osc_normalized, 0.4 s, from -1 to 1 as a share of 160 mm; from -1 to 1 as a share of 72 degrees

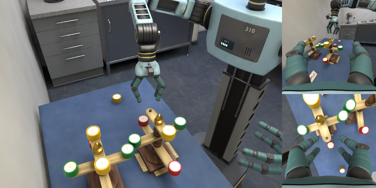R 527 -89 275, 19 25 -95, 82 -57 1, 50, tips 18 -33 131, 19 33 131, -19 33 131, -19 -33 131. L 497 278 331, 16 -99 -7, -98 -15 -13, 112, tips 19 66 131, 19 -66 131, -19 -66 131, -19 66 131. Base. Camera 955 352 808, -51 -57 -65, -74 67 -1

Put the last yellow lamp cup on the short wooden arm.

[-0.134, -0.514, -0.173, -0.003, -0.003, -0.131, 0.11, 0.000, 0.000, 0.000, 0.000, 0.000, 0.000, 0.000, 0.000, 0.000, 0.000, 0.000, 0.000, 0.000, 0.000, 0.000, 0.000, 0.000, 0.000, -1.00, 0.000, 0.000, 0.000, 0.000, 0.000, 0.000, 0.000, 0.000, 0.000, 0.000, 0.000, 0.000, 0.000, 0.000, 0.000]
